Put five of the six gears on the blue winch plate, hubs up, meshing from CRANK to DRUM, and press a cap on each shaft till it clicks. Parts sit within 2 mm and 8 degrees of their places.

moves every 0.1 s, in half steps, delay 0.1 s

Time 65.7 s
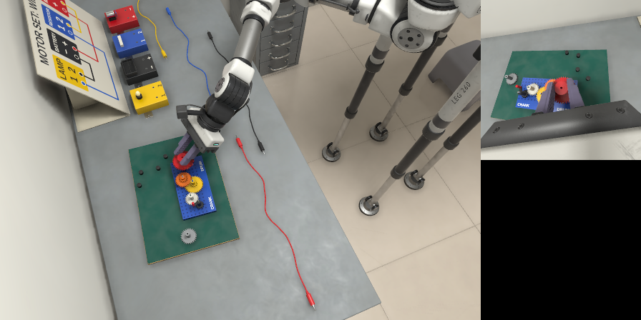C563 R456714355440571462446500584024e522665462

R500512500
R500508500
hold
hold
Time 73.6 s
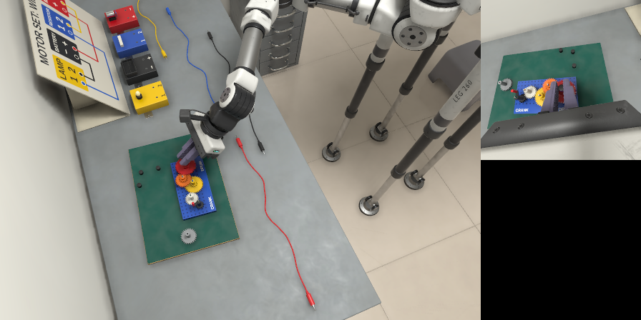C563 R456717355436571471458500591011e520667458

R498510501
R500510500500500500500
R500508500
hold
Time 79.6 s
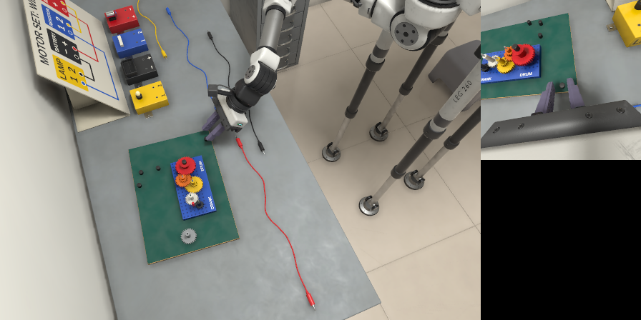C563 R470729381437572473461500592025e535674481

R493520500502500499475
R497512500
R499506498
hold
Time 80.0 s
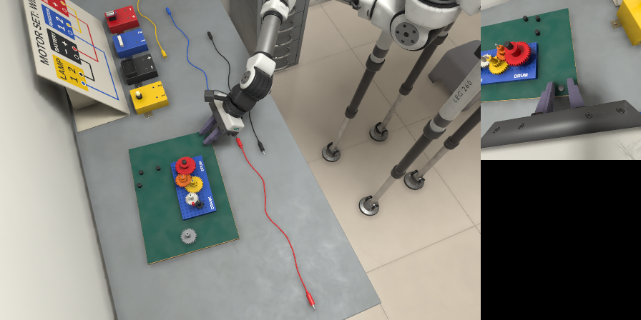C563 R468732381437573474461500592025e534676480

hold
hold
hold
hold
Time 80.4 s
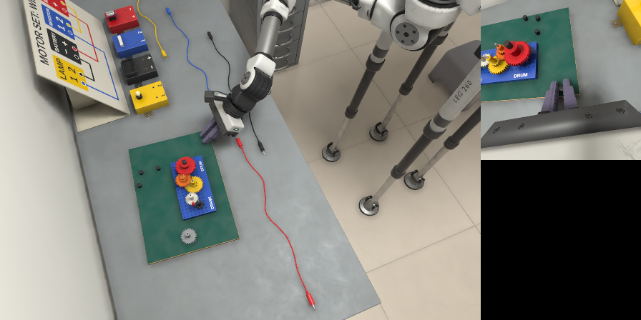C563 R468732381437573474461500592011e534676480

hold
R500488500
R499474498
R499458491
R497448478e485464486
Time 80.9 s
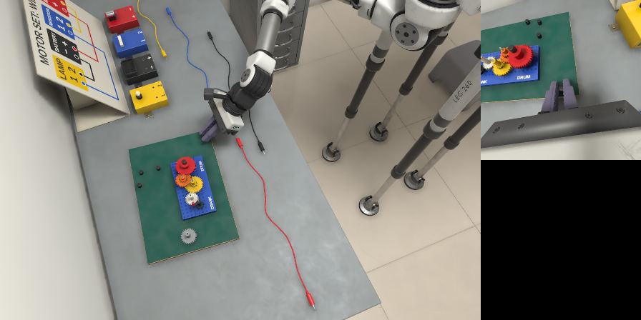C563 R468727380437573474461500592011e534673480

R492446454e471466466
R487452433500498500500
R485470417
R485484410500498500500
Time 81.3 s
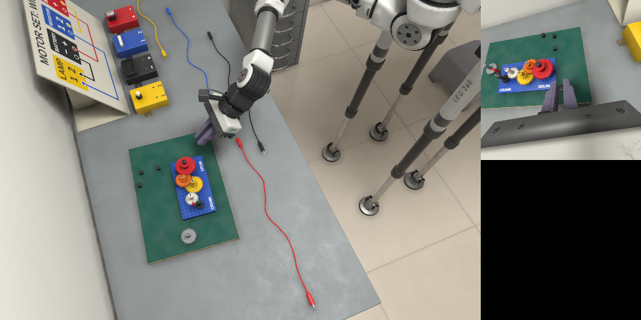C563 R466717367437573473460500592011e526668470

R486496407500498500500e458498420
R485500410e463496421
R487504426500498500500
R492506444
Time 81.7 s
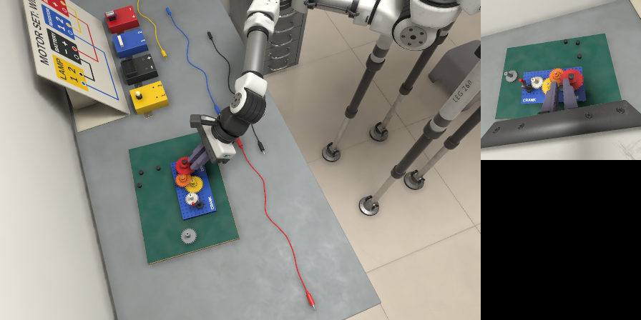C563 R463717349438573472459500591011e518667453

R496506463498498501500
R497506478
R497506490
hold
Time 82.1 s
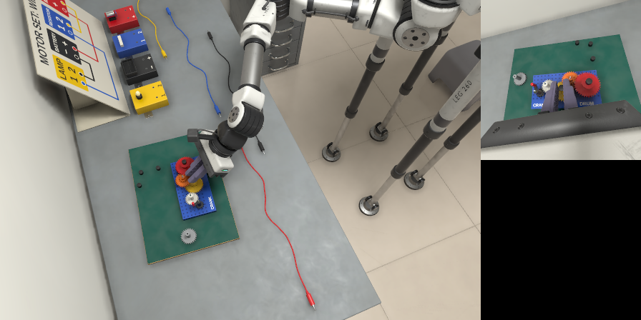C563 R462718343438573471458500591011e517669448

hold
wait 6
R500504500
R498506501
R497510500
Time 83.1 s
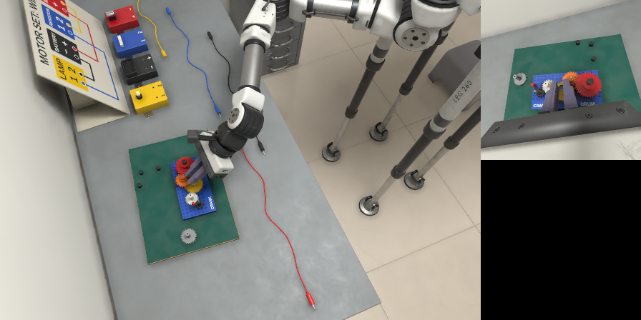C563 R462719343438573471458500591011e517669448

R500512500
R502508499
hold
hold
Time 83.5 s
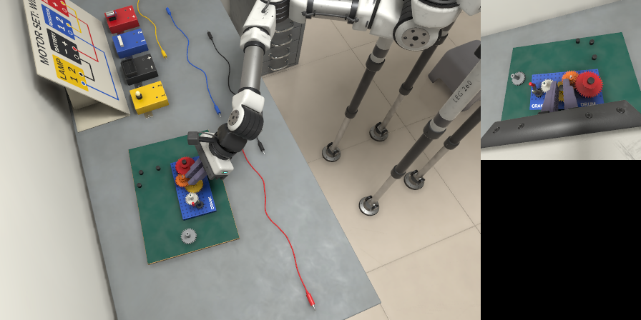C563 R462721343438573471458500591011e517670448

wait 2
R500506500
R500510500
R500512500
R500516500
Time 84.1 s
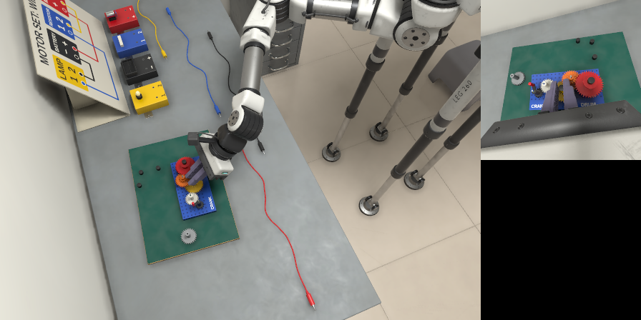C563 R462721343437572471458500591011e517671448

R500518500
R500516500
R500512500
R500506500
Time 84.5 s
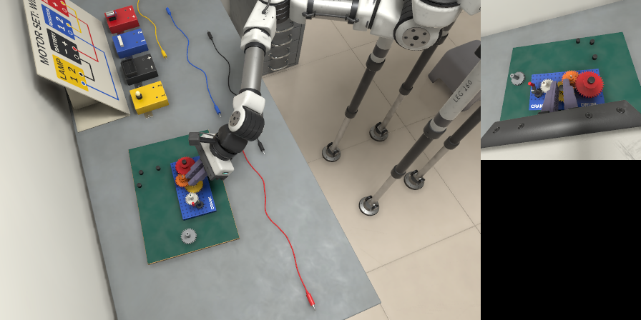C563 R462721343437572471458500591011e517671448

R500502500
R500500500
hold
hold
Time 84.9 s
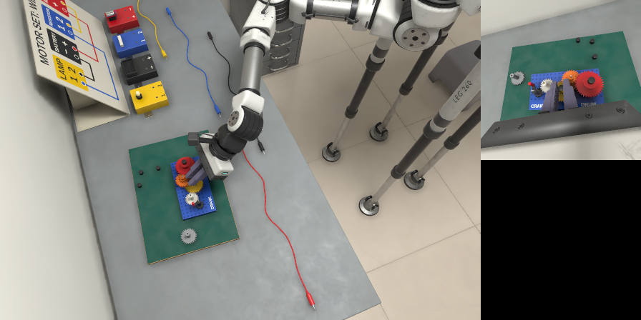C563 R462721343438573471458500591011e517671448

R500498500500500500510
R500498500500500500509
hold
hold
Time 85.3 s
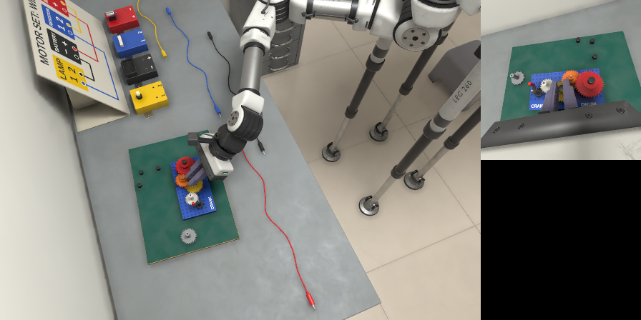C563 R462721343438573471458500591016e517670448

hold
hold
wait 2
R494486502
R482476506502502499500
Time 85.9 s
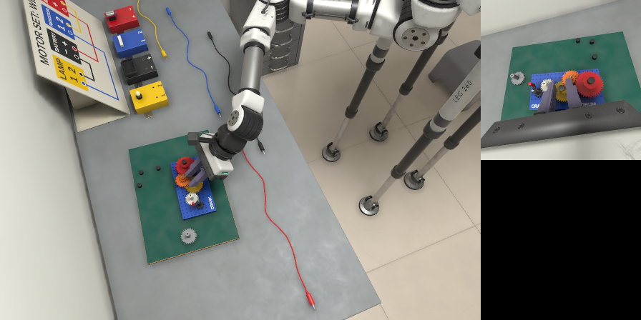C563 R461720343438573471458500591020e517670448

R454480515502506499500
R427494525500508497500
R407500531500510497500
R399502534502512499500
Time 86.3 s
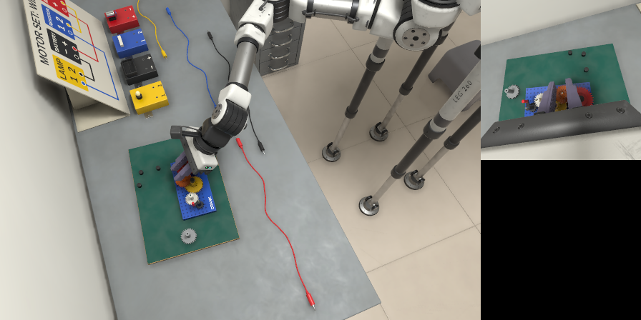C563 R448718348438574475463500593020e516669446

R397506534502514499500
R401514533502512499500
R431532524500508500500
R466546511500504500500
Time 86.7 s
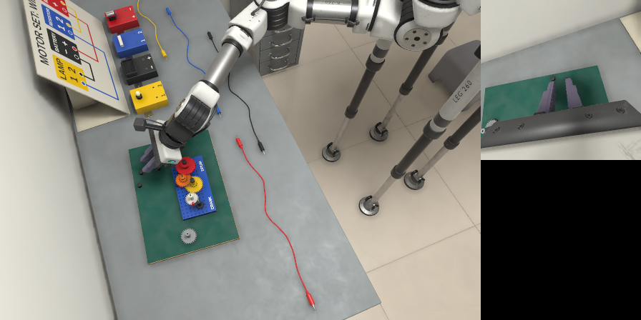C563 R428720354436575481471500596020e515671440

R490544503
R497530500500500500505
R500516500
hold
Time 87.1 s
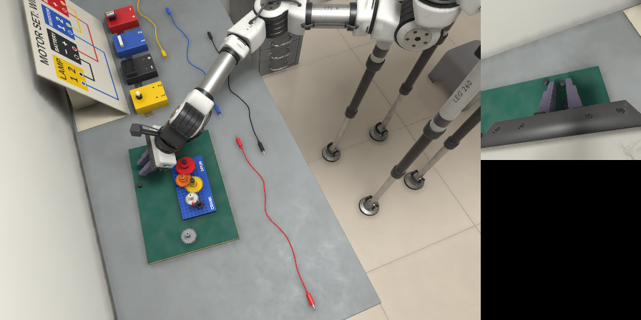C563 R427727354437575481471500596023e515674439

hold
hold
R500502500
hold
hold
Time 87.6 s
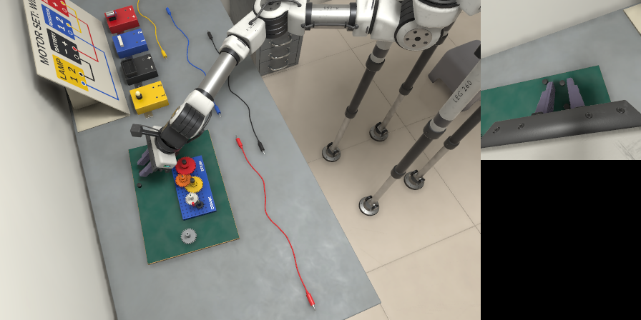C563 R427727354437575481471500596025e515675439

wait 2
R489506498
R479514498
R482520498
R492520499498500501475
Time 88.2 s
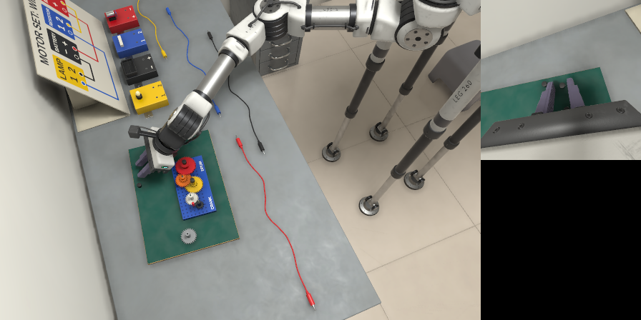C563 R424729354437575481471500596025e515676437

R499512498
R499506498
hold
hold
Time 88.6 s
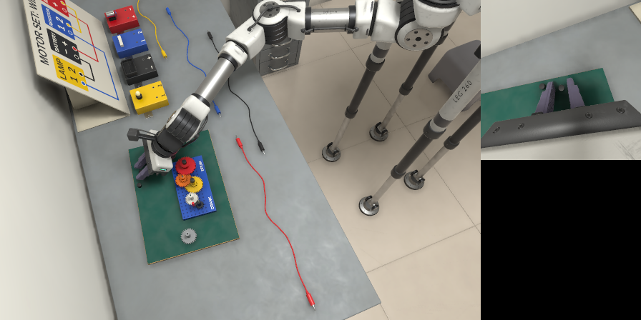C563 R423732353436574481471501596020e515677436

hold
hold
hold
R500486500
R503472500e498476504
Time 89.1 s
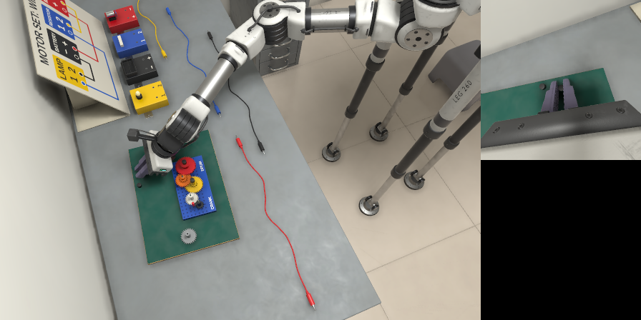C563 R423732353436574481471500596011e515677436

R512452499e497468507
R525442494
R552444487
R578456482
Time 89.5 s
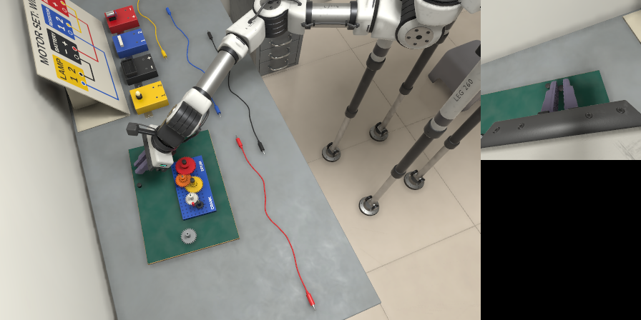C563 R427721353436574481471500596011e515670440

R593474476500498500500
R596488476
R584500480
R563506485
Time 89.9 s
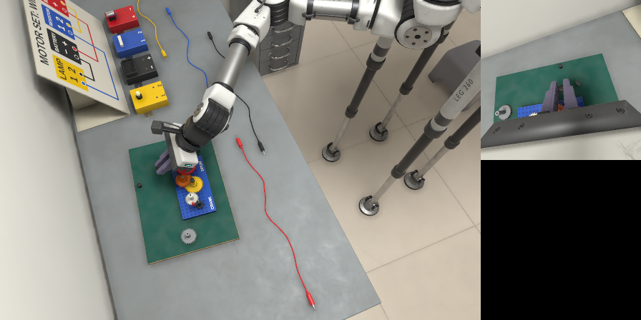C563 R447716348436574480470500595011e516668445

R542508490500498500500
R525508494
R512508496
R505506497499500498500
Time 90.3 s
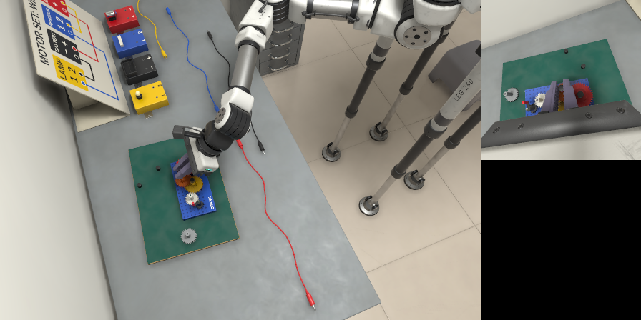C563 R455718346436574479470500595011e516669445

hold
hold
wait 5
R500502500
R500504500
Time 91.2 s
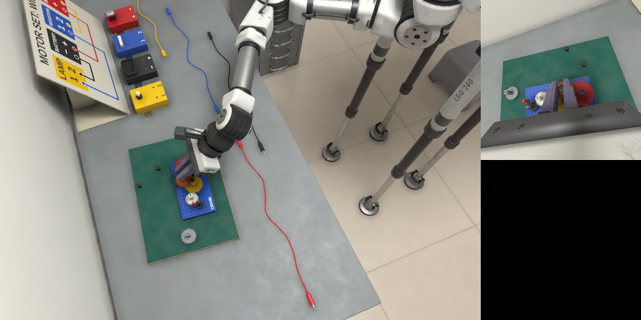C563 R455719346437574479470501595011e516669445

R500508500
R500510500
hold
hold
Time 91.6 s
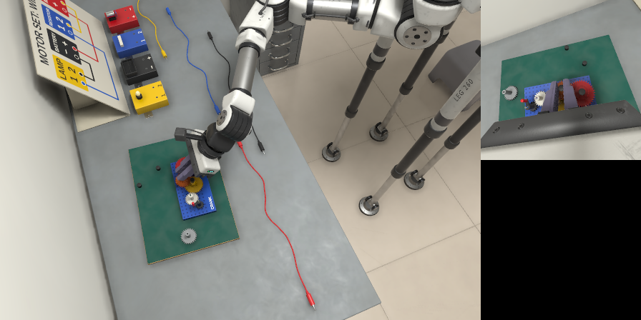C563 R455720346437574479470501595011e516670445

hold
R501506502
R500512500
R500514500
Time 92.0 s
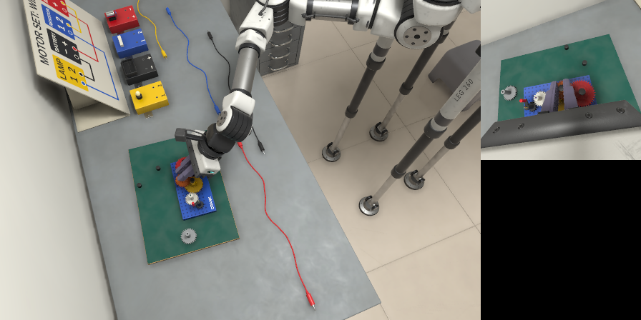C563 R455721346436574479470501595011e516670445

R501512502500500500500
R501510502
hold
R501506502
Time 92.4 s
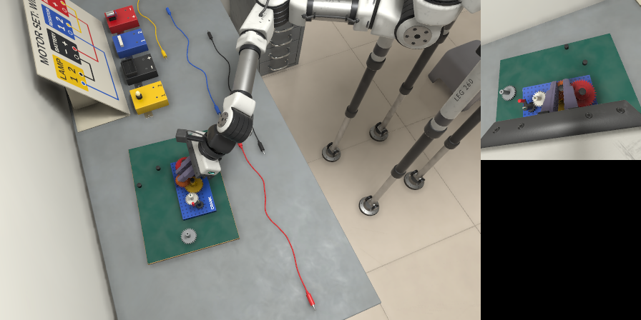C563 R455722346436574479470501595011e516671445

R501502502
R500498500
R500494500
hold
hold
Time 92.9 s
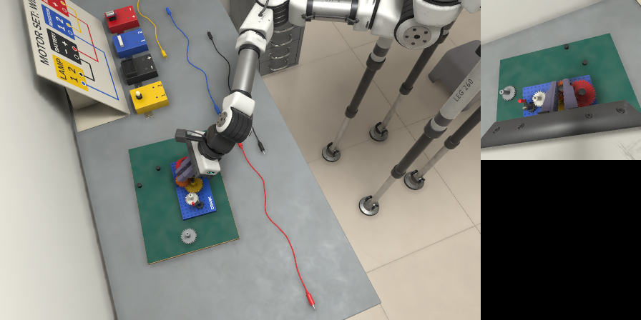C563 R455721346436574479470501595011e516670445

hold
R501502502
R501508502
R502514499
R502518499
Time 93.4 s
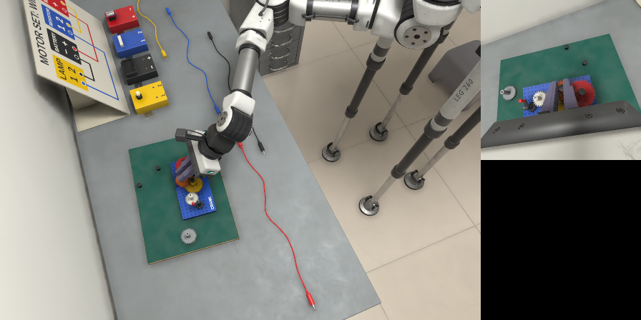C563 R455722346436574479470501595011e516671445

R502518499
R501516502
R501508502
R503500500
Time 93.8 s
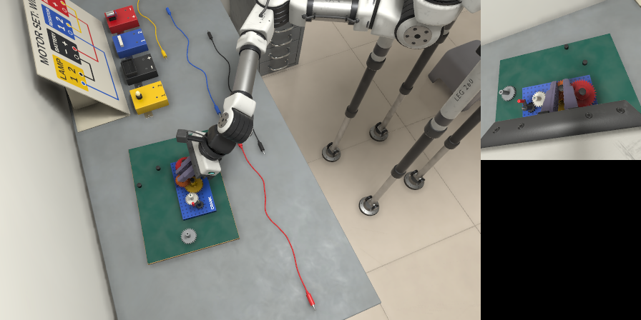C563 R455722346435573478469501595011e516671445

R503496500
R503492500
hold
hold
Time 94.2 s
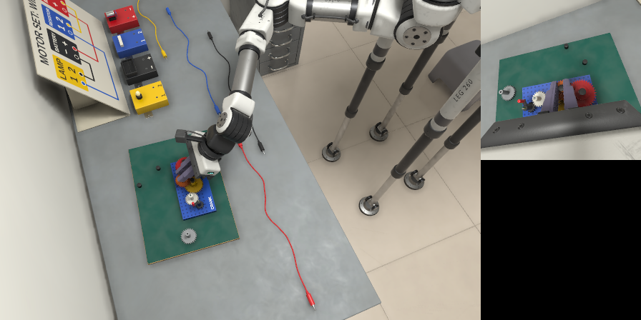C563 R455722346437574479470501595011e516671445

R500498500
hold
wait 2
R500500500
hold
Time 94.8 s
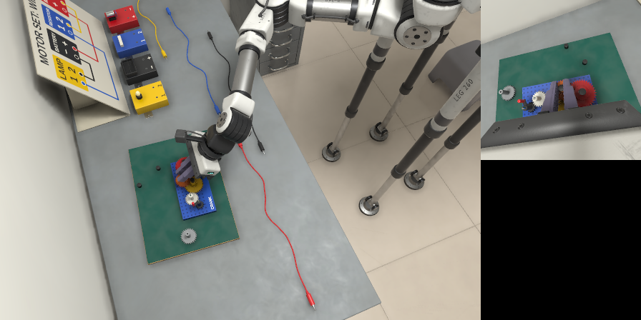C563 R455722346436574479470501595011e516671445

hold
hold
R500500500500500500510
R500500500500500500508
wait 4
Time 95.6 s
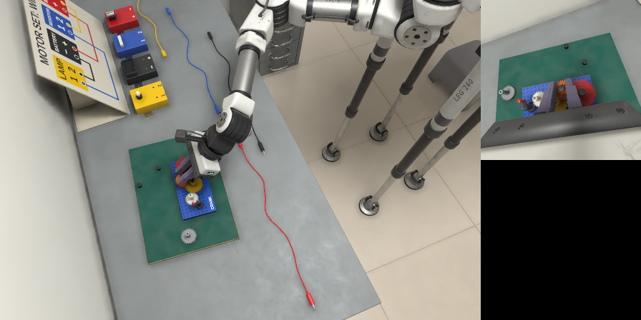C563 R455722346436574479470501595019e516671445

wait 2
R497482502500496500500
R493468507498492501500
R485472513500484503500
R474488518500474503500
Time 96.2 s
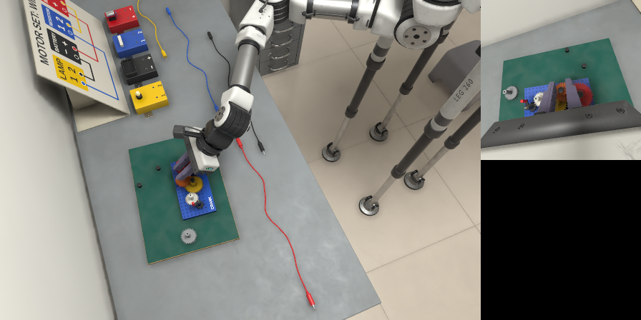C563 R453717348437574475464501593019e517669448

R466500521498468501500
R464502525498464501500
R464502528500462503500
R464502528498462504500
